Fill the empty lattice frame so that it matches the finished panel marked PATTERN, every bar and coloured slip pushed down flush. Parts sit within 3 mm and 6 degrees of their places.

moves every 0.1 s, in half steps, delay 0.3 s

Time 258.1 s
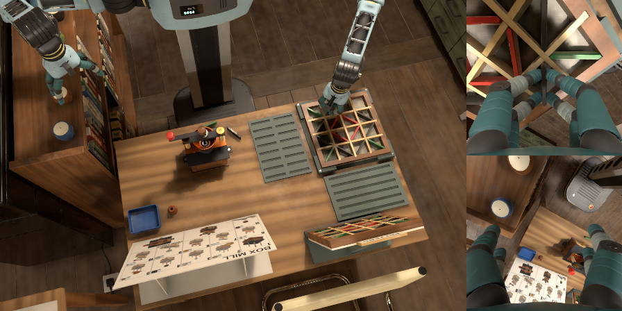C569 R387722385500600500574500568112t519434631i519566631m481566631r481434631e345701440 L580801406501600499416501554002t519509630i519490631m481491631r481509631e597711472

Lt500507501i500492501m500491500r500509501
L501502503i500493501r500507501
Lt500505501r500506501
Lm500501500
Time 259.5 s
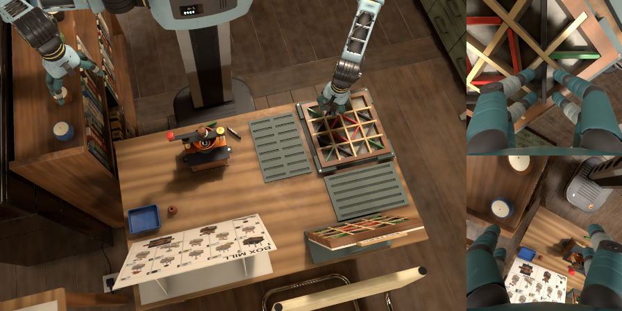C569 R387722385500600500574500568112t519434631i519566631m481566631r481434631e345701440 L580800406501600499416501554023t518519631i519480632m481483631r481519631e597711473

L510518495
L504520498t501499500
L502516501
hold
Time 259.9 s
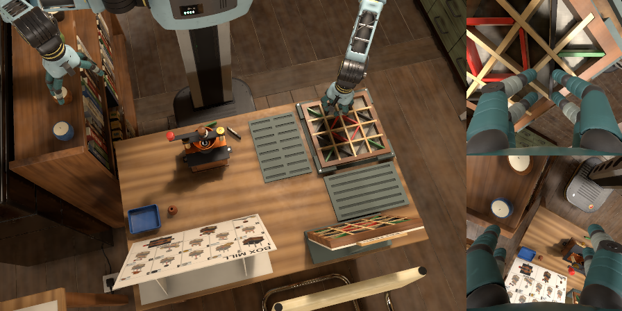C569 R387722386500600500574500568112t519434631i519566631m481566631r481434631e345701440 L583799405500600500416500554019t518518632i519483631m481483631r481518631e597710472

L501504503
hold
hold
L499488502
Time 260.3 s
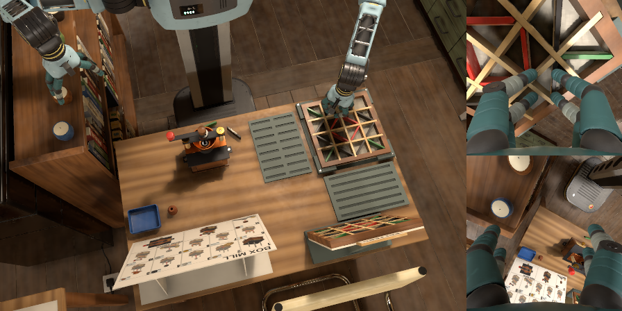C569 R387722386500600500574500568112t519434631i519566631m481566631r481434631e345701440 L584801404500600500416500554017t519517631i519483631m481483631r481517631e597711471

L488470500
L453458497497502498500t499500500
L412456495496506495500t500501500i500499500m500499501r500501500
L373468493497510493500
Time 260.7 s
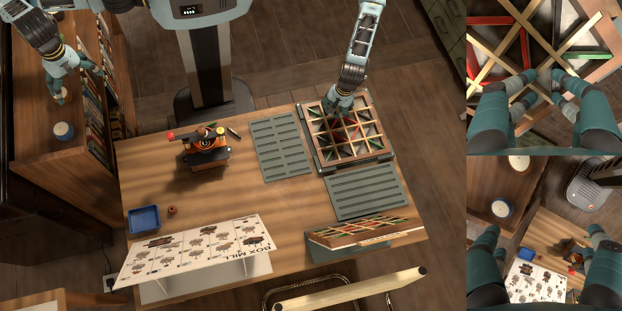C569 R387722385500600500574500568112t519434631i519566631m481566631r481434631e345701440 L583801404500600500416500554017t519517631i519483631m481483631r481516631e597711471

L349482490495512492500e492520436
L336492489495514492500e486530416
L331498488493516493500e474536397
L330498490493518493500e461542384
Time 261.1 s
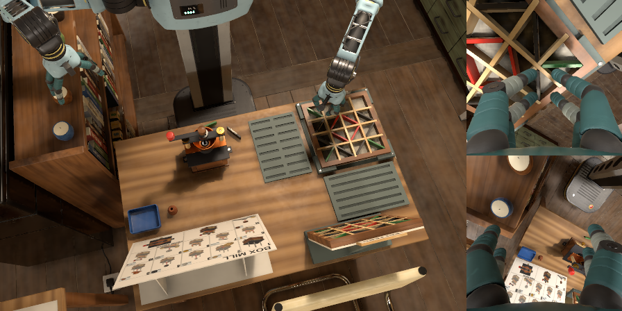C569 R387722386500600500574500568112t519434631i519566631m481566631r481434631e345701440 L572795403502600499418503557018t519517631i519483631m481483631r481517631e597711470

L330498490491518492500
L330498490489520491500
L330498490489520491500
L330500490489520491500e392550373
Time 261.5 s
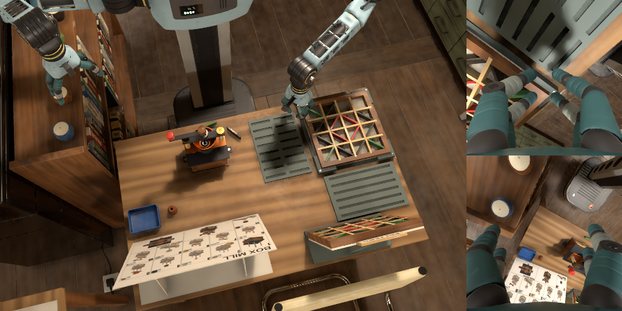C569 R387722385500600500574500568112t519434631i519566631m481566631r481434631e345701440 L545794401507600495423508563019t519518632i519482631m481482631r481517631e594717454

L329500492490518494500e378542381
L330498490490518494500
L330498490490518494500
L332500491491516495500
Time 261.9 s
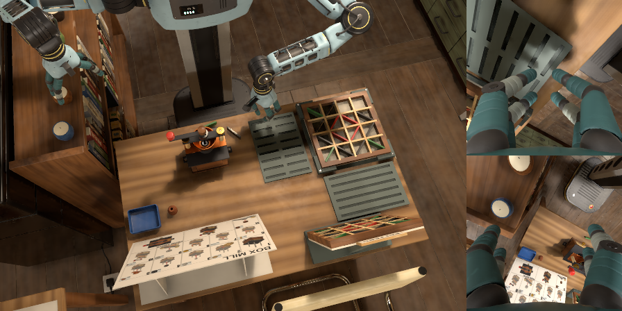C569 R387722385500600500574500568112t519434631i519566631m481566631r481434631e345701440 L518794398512599489431516571019t519518632i519482631m481482631r481517631e580725433

L338506492492514498500e346524445
L369520495494510499500
L408534497494508499500
L452534499
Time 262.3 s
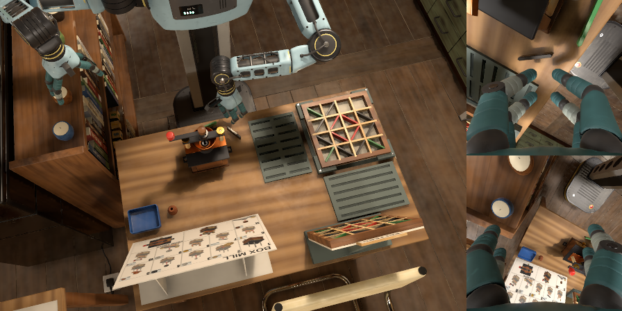C569 R387722385500600500574500568112t519434631i519566631m481566631r481434631e345701440 L490794396515597483439523576019t519518632i519482631m481482631r481517631e557732417

L479524499
hold
hold
hold
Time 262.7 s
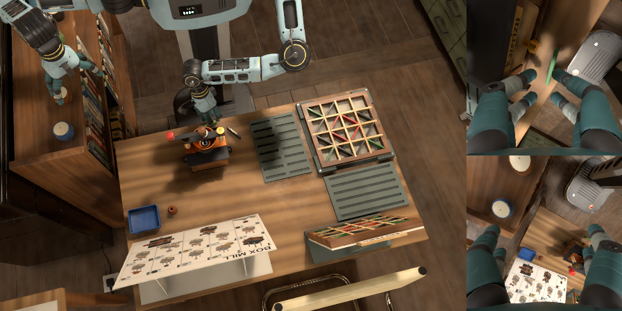C569 R387722385500600500574500568112t519434631i519566631m481566631r481434631e345700440 L472798395517596479443526578019t519518632i519482631m481482631r481517631e539735413

hold
L502500501497512501500t500498499i500502499m500502499r500499499
L503500502496522500500t500494498i500508497m500508497r500493498
L503500502492532498500t500498500i500503500m500503500r500498500
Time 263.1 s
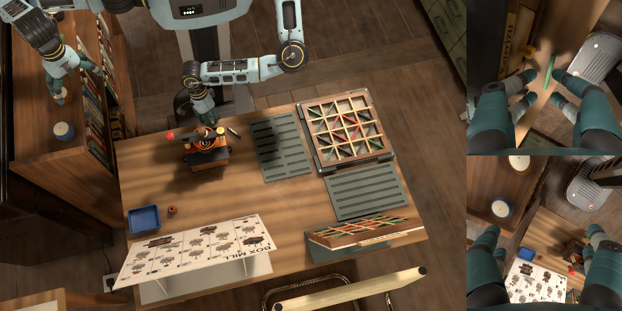C569 R387722385500600500574500568112t519434631i519566631m481566631r481434631e345700440 L471800394516596479444526578019t519518632i519482631m481482631r481517631e538735413

L503498502493532496500t500495498i500508497m500508497r500492497
L502498501495524497500t500501501i500498501m500498501r500502501
L502498501m500498501r500501501
Lr500503502
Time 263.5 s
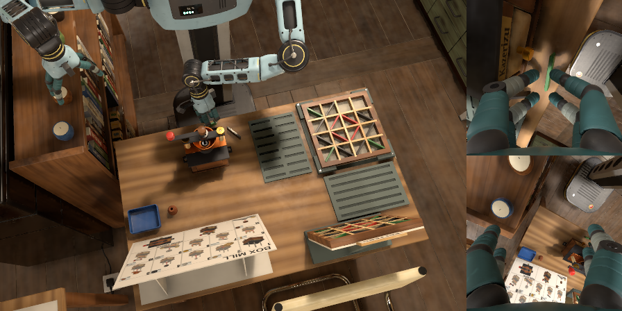C569 R387722385500600500574500568112t519434631i519566631m481566631r481434631e345700440 L471800394514596475452528583011t519514630i519487630m481487630r481514630e539735413

hold
hold
L501512503
L501526503500502500500
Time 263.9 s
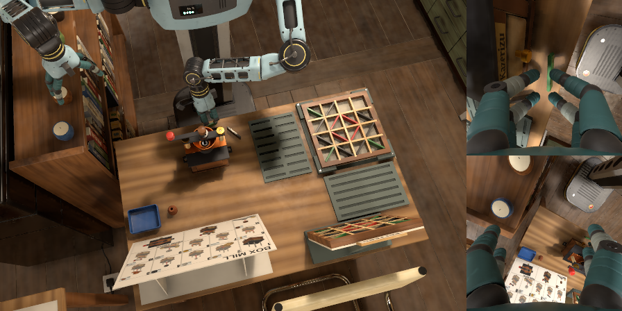C569 R387722385500600500574500568112t519434631i519566631m481566631r481434631e345700440 L471800394513595472461531587012t519514631i519486631m481486631r481514631e540734412

L501534503
L502532504
L502526504e494506501
L501518503
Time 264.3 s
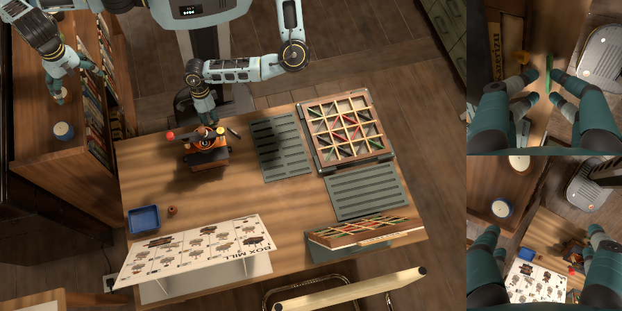C569 R387722385500600500574500568112t519434631i519566631m481566631r481434631e345700440 L471803394513595472461531587013t519515631i519485631m481485631r481515631e539734413

L502510501
L502504501
hold
Lt500495500i500504500m500505500r500495500
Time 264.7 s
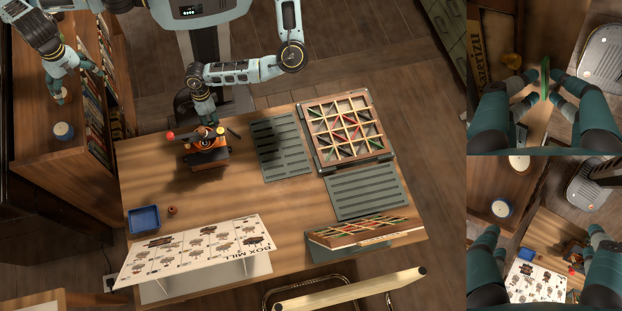C569 R387722385500600500574500568112t519434631i519566631m481566631r481434631e345701440 L471807394513595472462531587013t519515631i519485631m481485631r481515631e539736413

hold
Lt500494500i500504500m500505500r500495500
Lt500494500i500504500m500505500r500494500
Lt500498500i500501500m500501500r500499500
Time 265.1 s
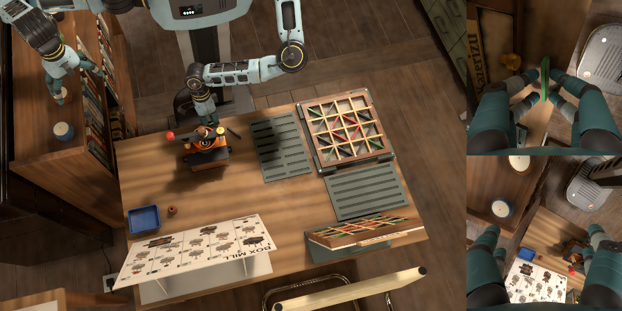C569 R387722385500600500574500568112t519434631i519566631m481566631r481434631e345701440 L471807394512595472462531587010t519513631i519487631m481487631r481513631e539736413

Lt500488494i500518491m500518491r500481491
Lt500478485i500534477m500534476r500466476
Lt500471478i500543464m500542463r500458463
Lt499472480i500541465m500541464r500459464
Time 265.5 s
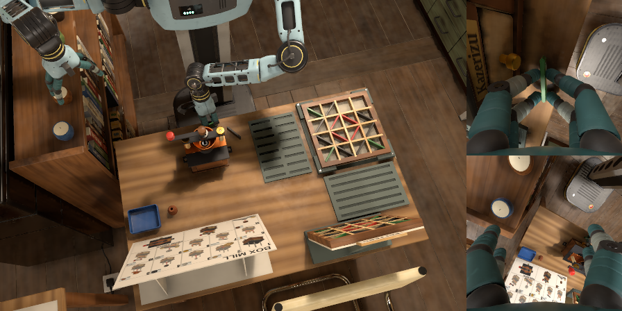C569 R387722385500600500574500568112t519434631i519566631m481566631r481434631e345701440 L471807394512595472462531587004t519509632i519488631m481490632r481510632e539736413

Lt499473481i500541466m500541465r500460465
hold
hold
L501496503
L501490503
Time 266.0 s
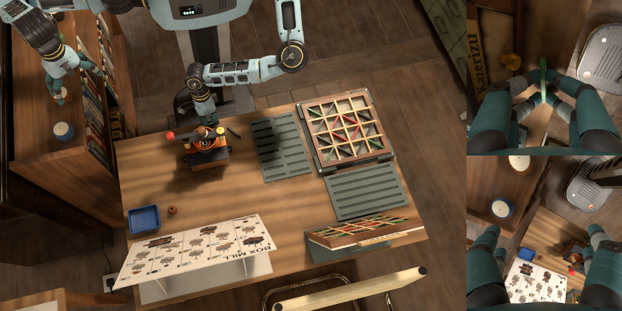C569 R387722385500600500574500568112t519434631i519566631m481566631r481434631e345701440 L471807394512595472462531587000t519506630i519490630m481492630r481508630e539736413

L502482501
L502476501
L502470501
L502466504
L501468503
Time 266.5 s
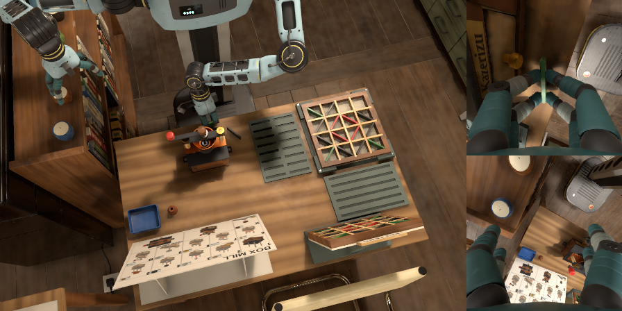C569 R387722385500600500574500568112t519434631i519566631m481566631r481434631e345701440 L471805394512595472462531587000t519506630i519490630m481492630r481508630e539735413

L501472503
L502482501
hold
Lt500474482
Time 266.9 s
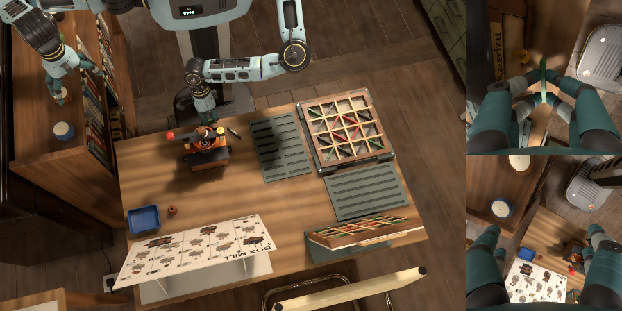C569 R387722385500600500574500568112t519434631i519566631m481566631r481434631e345701440 L471800394512595472462531587000t519506630i519490630m481492630r481508630e540734412

hold
L501498503
hold
L501488503
L501472503
L515460502500498500500
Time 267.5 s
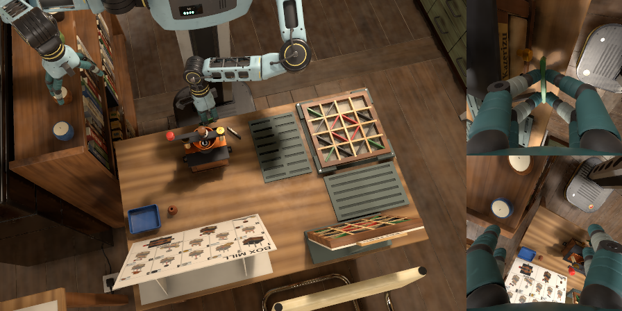C569 R387722385500600500574500568112t519434631i519566631m481566631r481434631e345701440 L471799394512595472462531587000t519507630i519491630m481492630r481508630e540733412

L538460507e539476498
L577468512503494499500e573474507
L618480518504490500500e608476526
L649492521507486500500e633476547
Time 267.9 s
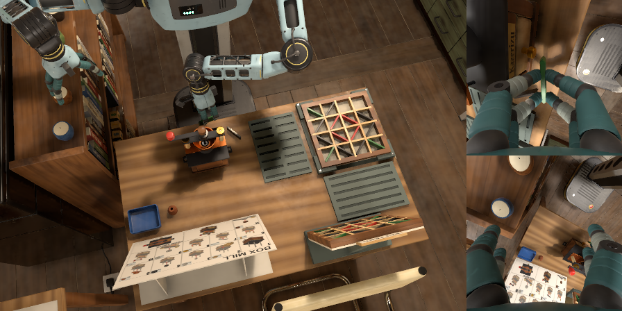C569 R387722385500600500574500568112t519434631i519566631m481566631r481434631e345701440 L473794394512595472461531587000t519507630i519491630m481492630r481508630e543731412

L666498524509482501500e648474569
L672500526511480502500e646466587
L674500527511478502500e640460605
L673500528513478501500e627456618
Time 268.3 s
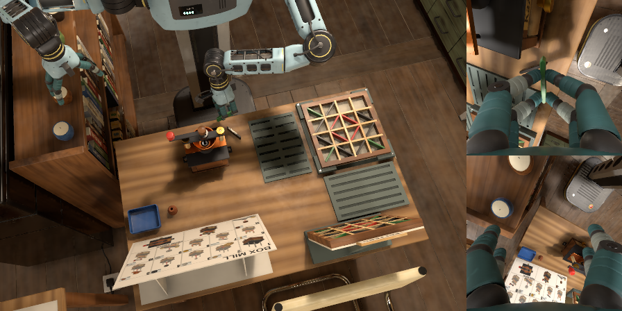C569 R387722385500600500574500568112t519434631i519566631m481566631r481434631e345701440 L491791397513596475457529586000t519507630i519491630m481492630r481508630e556728415

L673500528513476501500e613452630
L675500528513474501500e596450638
L675500528512474503500t500475483i500541465m500541464
L674500527514474504500
